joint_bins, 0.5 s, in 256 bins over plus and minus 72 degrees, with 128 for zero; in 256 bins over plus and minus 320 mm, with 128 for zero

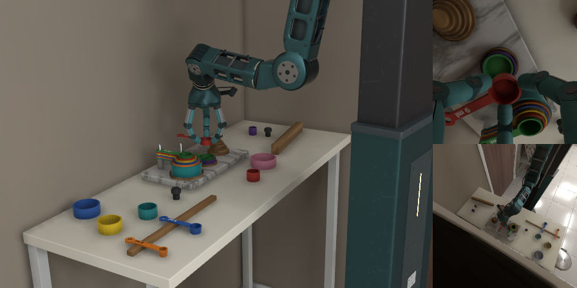R joints -8 4 95 -34 -79 -119, 439 -7 101, -1 1 -100, -61 79 1, 34, tips 0 -26 152, 22 13 152, -21 12 152. Torso joints 832. Base. Camera -588 1151 590, 62 -72 -31, -77 -64 -3

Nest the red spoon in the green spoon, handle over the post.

130 130 120 128 134 130 33 128 128 128 128 128 128 128 128 128 128 128 128 128
